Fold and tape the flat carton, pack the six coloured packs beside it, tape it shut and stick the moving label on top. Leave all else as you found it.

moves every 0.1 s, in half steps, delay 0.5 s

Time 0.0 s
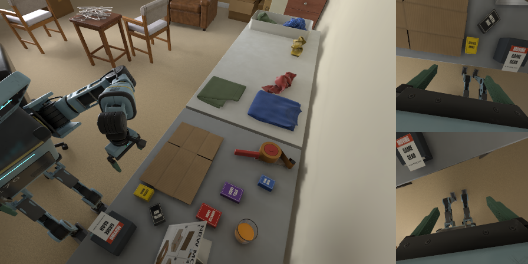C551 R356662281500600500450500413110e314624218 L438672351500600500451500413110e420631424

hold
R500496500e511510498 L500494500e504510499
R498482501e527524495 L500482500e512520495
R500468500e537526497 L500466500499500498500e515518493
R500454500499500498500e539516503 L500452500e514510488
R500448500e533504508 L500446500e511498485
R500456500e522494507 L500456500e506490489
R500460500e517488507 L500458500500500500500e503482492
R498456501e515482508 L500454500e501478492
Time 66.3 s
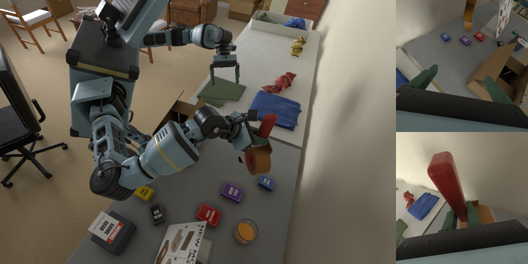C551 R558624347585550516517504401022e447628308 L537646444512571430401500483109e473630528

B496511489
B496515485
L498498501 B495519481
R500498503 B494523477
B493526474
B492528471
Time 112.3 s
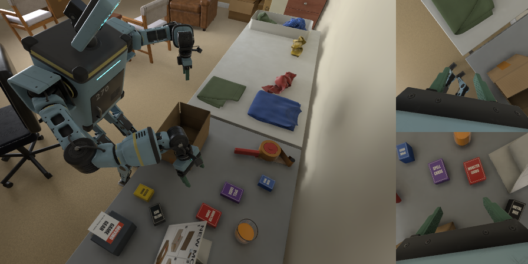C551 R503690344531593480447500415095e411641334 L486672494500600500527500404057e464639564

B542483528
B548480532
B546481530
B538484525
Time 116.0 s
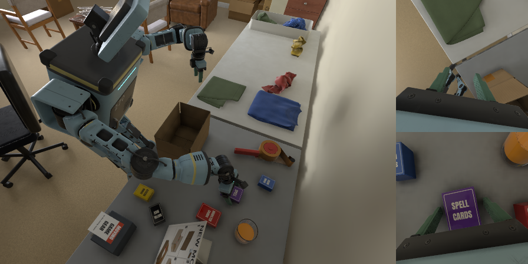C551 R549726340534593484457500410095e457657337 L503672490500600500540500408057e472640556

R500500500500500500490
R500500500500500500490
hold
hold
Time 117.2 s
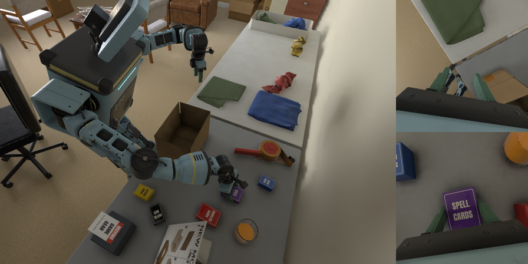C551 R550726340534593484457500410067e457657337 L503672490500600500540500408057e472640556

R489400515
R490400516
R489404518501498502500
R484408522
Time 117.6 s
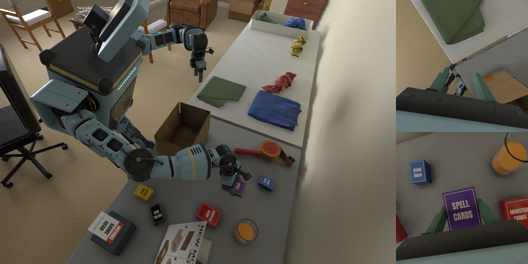C551 R549706341534593484457500410067e455648331 L503672490500600500540500408057e472640556

R475430532
R465450549500498500500e490474488
R453474565e492484488
R444490575501498502500e491496489
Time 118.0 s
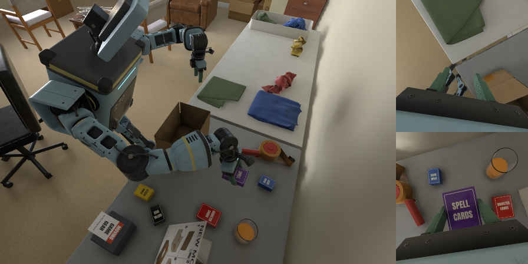C551 R546684344534593484458500409067e455638328 L503672490500600500540500408057e472639556

R439500582e496502495
R439500582500496500500e500502500
R439504582e505502506
R439500582501498502500
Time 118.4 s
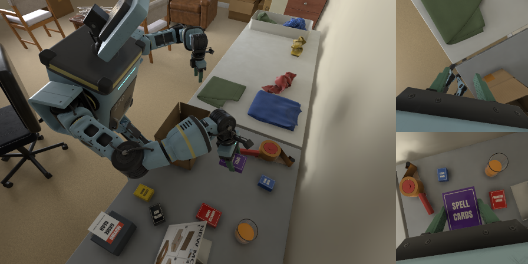C551 R541668352535593485459500409067e454631326 L503672490500600500540500408057e472639556

R439500582501498502500
R437502583501496502500
R437502583
R439504582e522496534
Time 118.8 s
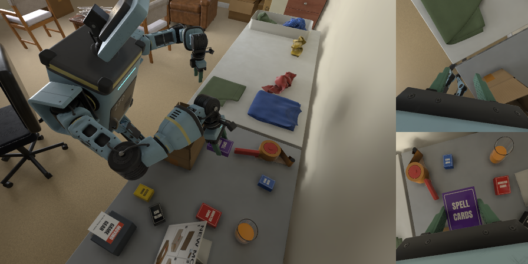C551 R528667368535593485461500408067e453630325 L503672490500600500540500408057e472639556

R442516579501498502500
R447526570e521500540
R466522543500498500500e512496524
R489506515
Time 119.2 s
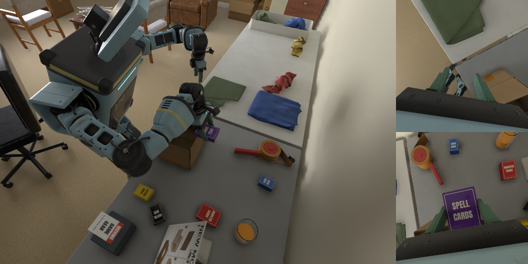C551 R514667386535593486463500407067e455631328 L503672490500600500540500408057e472639556

hold
hold
hold
Re497482497
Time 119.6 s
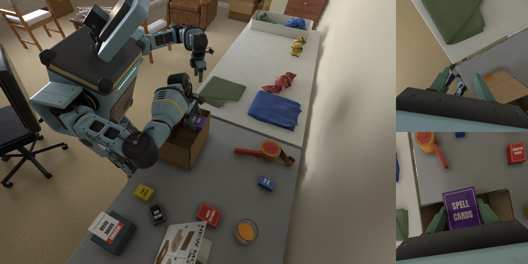C551 R501670402535593487464500407067e460631336 L503672490500600500540500408057e472640556

Re496458498
Re494448500
Re493454498
R501498502
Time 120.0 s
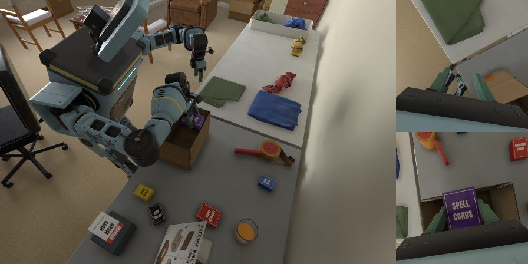C551 R500671404535593487465500406067e460630337 L503672490500600500540500408057e472640556

hold
hold
hold
R489524502500502500500
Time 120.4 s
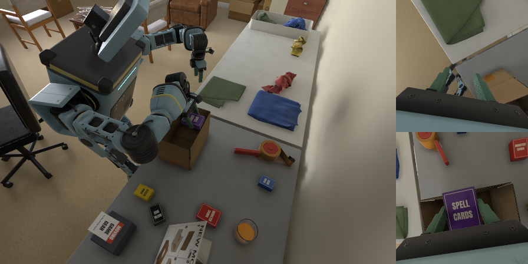C551 R500671404535593487465500407067e460623336 L503672490500600500540500408057e472639556

R477552504500504500500
R481576503e504536499
R494588502e505542503
R500596500e505550506
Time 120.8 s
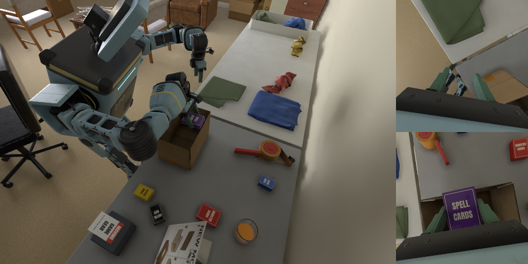C551 R500671404535593487464500407067e459620337 L503672490500600500540500408057e472639556

R500596500e503554503
R500594500500500500500e502554506
R499596498e501554507
R502600496e499554511
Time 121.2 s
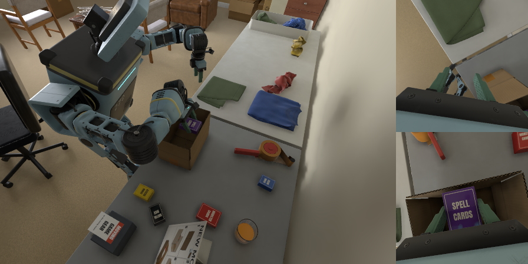C551 R497684404535593486463500407067e460625337 L503672490500600500540500408057e472639556

R505608493e501556520
R503572500
R499552498499500498515
R500528497
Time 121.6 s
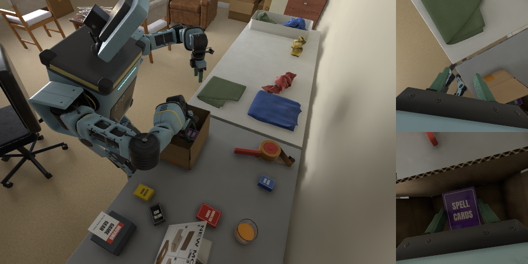C551 R496703406531594489464501407067e461637338 L503672490501600500540500408057e472640556

hold
hold
hold
hold
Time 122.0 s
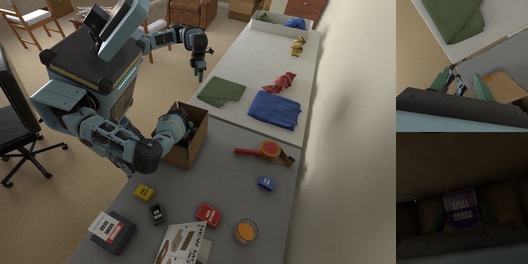C551 R497722405534593487463500407067e460647340 L503672490500600500540500408057e472639556

R500460500
R500416500e505450490
R503394500e505436488
R500396500e502440490
R498398501500500500500e500442494
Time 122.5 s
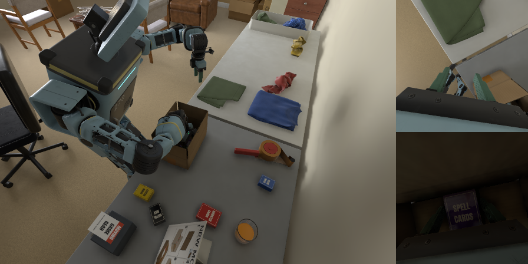C551 R497724405534593487463500407082e460649340 L503672490500600500540500408057e472639556

R501396502e498442494
R500398500e496444495
R500400500500500500503e496446498 L502502499500500500504
R503412500e495450497 L515508495500504497500
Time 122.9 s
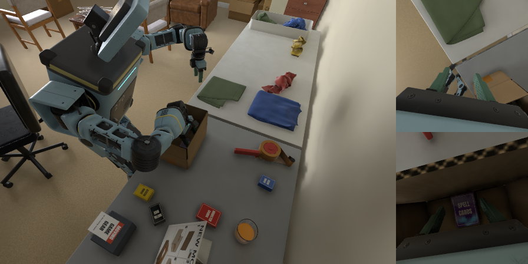C551 R497707405535593486463500407082e461641339 L503672490500600500540500408057e472639556

R507424499500498500506 L532514488500508494513
R513448497500496500500 L557526477502514490500
R517472496500494500503 L578538467502518487504
R530484492500490500500 L589542462503520485500
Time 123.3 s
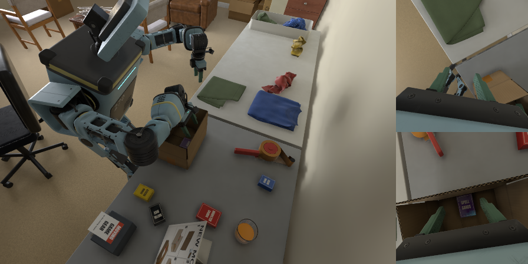C551 R497685405535593486463500407082e460628337 L503672490500600500540500408059e472639556

R542490490500488500500 L591542461501522483500
R550496488500484500500 L589542462501522483500
R555500487500482500500 L591540464501522483500e526512459
R556500486500482500500 L592542463501522480500e526512454
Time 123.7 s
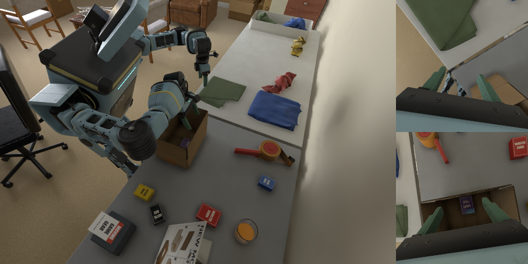C551 R499671404535593487465500406095e459620336 L512677487506600501532499405078e475641553

R556504486499482498500 L591540461501522480500e523514453
R548516488500482497500 L591540461501522483500e522514449
R535530491500484500500 L589542462501522483500e522516446
R526542493500488500500 L591540461501522483500e520516443
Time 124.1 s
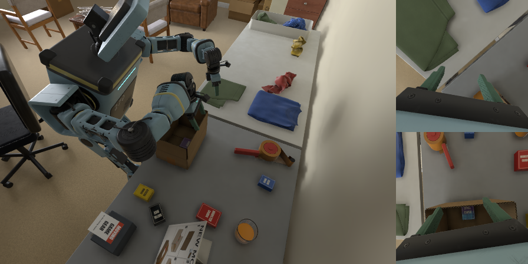C551 R508669402536593491475500403095e459620336 L532686479517599501517498401078e482646543

R517548498499490498500 L583538465501520483500e518514445
R509532498500494497500 L553522478501512489500
L518508493
R498500501500500500500 L502498499500502497500
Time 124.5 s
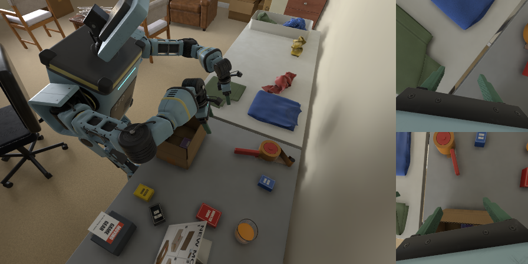C551 R519671400537593496489500401095e459622335 L552695471529596498500498400078e487649533

R498498501
B500500499
B504496491
B511489476
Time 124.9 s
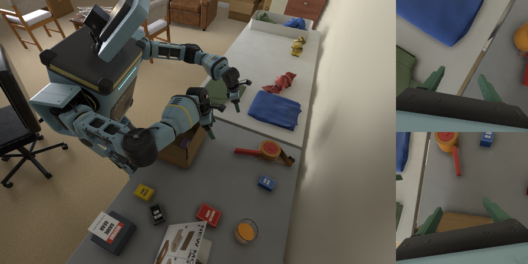C551 R522679399538593498495500400095e459627335 L566702465536593496488500401078e491651522

L502502496 B519481460
B525474447
B529470437
B531468432
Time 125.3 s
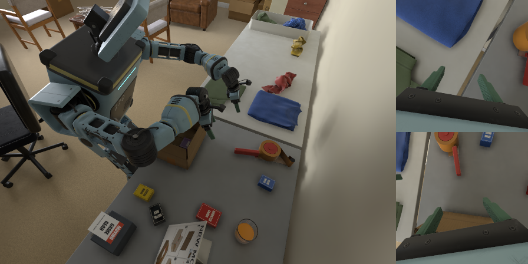C551 R522679399537593498494500400095e459627335 L566701465537593495487500401078e491651522

B531468433
B528470438
B523475448
B518482461
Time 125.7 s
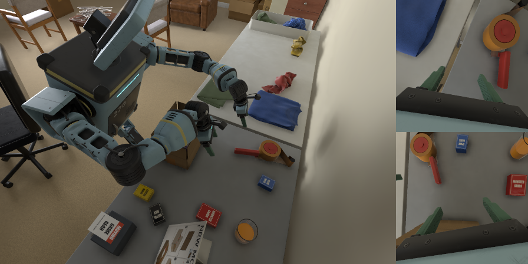C551 R522679371537593493481500402095e453627319 L574702430536593490474500403078e505651501

B511490477
hold
hold
hold
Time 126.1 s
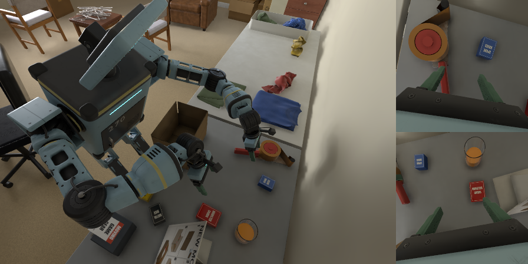C551 R515679328535593486462500407095e437627291 L578702377533593484456500410078e524651459

hold
hold
hold
hold
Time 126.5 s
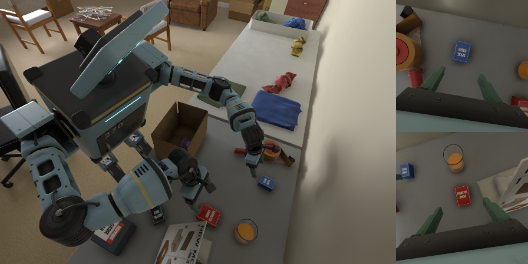C551 R511679317534593484457500410095e429627281 L577702361532593482451501413078e529651442

hold
R500544503
R498588504
R497610505
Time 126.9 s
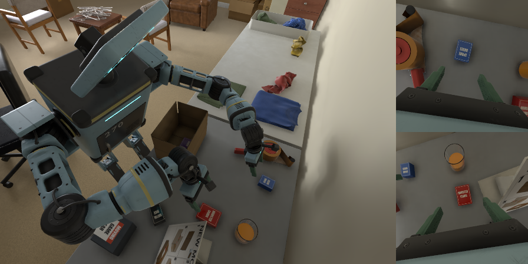C551 R511679317534593484457500410095e429627282 L577702362533593482451500413078e529651443

R500596506500498500500e504546505
R498560504
R498518501
R500500500
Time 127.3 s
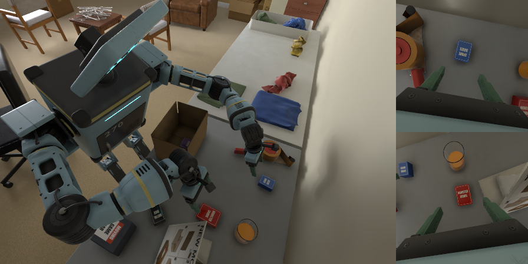C551 R511685318534593484457500410095e429629282 L577701362533593482451500413078e529651443

hold
R502504499 L504504499
R510518494500502500500 L525518489500502500500
R521538487500506500500 L544534480500504500500
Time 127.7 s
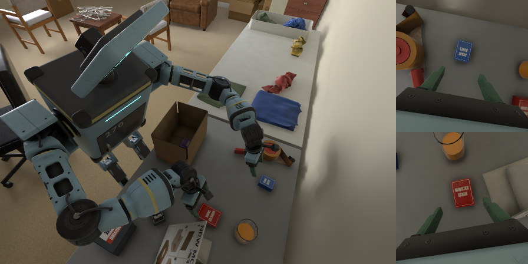C551 R511701319534593484458500409095e430639283 L577702362533593482451500413078e529652443

R527560485 L545556479
R528570484 L534570481
R525572486e514534522 L525574483
R524568488 L522568486
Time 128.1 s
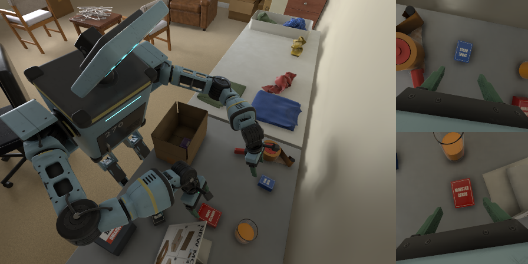C551 R511702318534593484458500409095e430639283 L578702362533593482451500413078e529652442

R521554490 L519556489
R513542491 L513544491
R506520495 L508522493
R503506500
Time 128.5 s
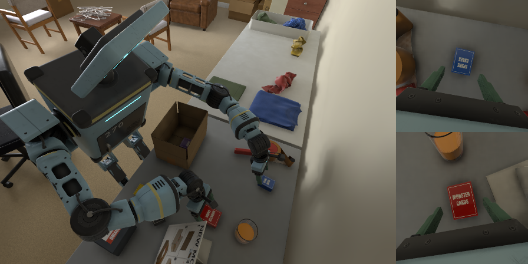C551 R517715315533593484455500411095e433646286 L586715358532593481449500414078e527655433

hold
R500500500500500500460 L501500502500500500460
R500500500500500500460 L501500502500500500460
R500500500500500500460 L500500500500500500460
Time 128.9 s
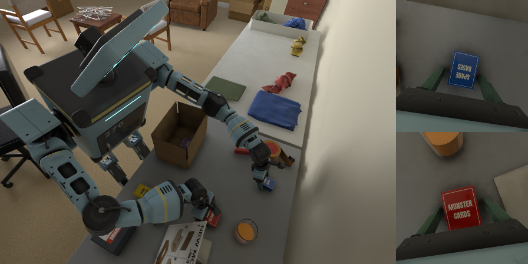C551 R521726313533593484455500411095e435652291 L590726355532593481449500414078e522659423

R500500500500500500460 L500500500500500500460
R500500500500500500490 L500500500500500500490
R500500500500500500490 L500500500500500500490
R500500500500500500490 L500500500500500500490
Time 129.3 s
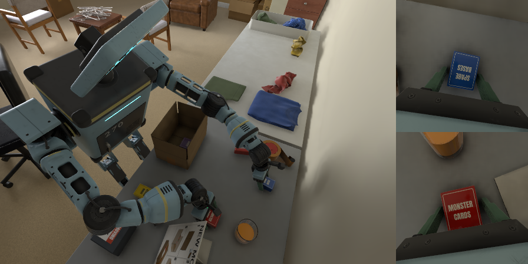C551 R521726313533593484455500410082e435653291 L590726356532593481449500414061e522660422

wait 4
R500458500 L500458500
R500414503e497452481 L500418500
R501390507500504500500e501438486 L498414501
R499396514500508500500e505444493 L495444504
R502398517500510500500e507446499 L495460504
R501400520500512500500e510448505 L495468504
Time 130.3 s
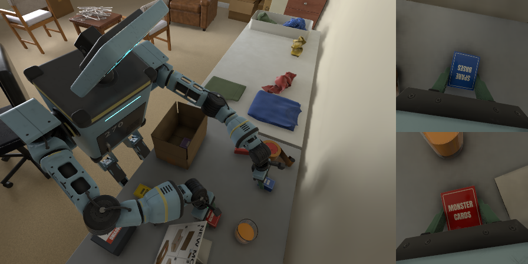C551 R521726313533593484455500410068e435653291 L590726355532593481449500414052e522660422

R501396523500512500500e511446509 L493472504
R500400521500512500500e513448512 L494472505
R500400521501512502500e513448515 L494472505e507484515
R500406521501510502500e513452518 L495474504
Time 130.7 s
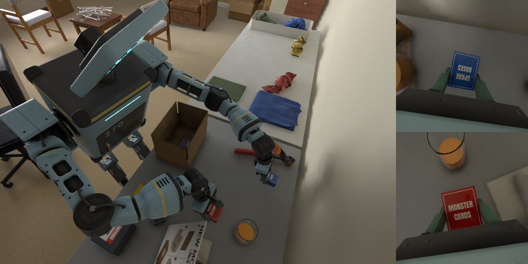C551 R521706315533593482453500412068e435642288 L590711356532593481449500414052e526654427

R500440513500506500500e505464512 L497482503
Re500488503
R502498499
hold
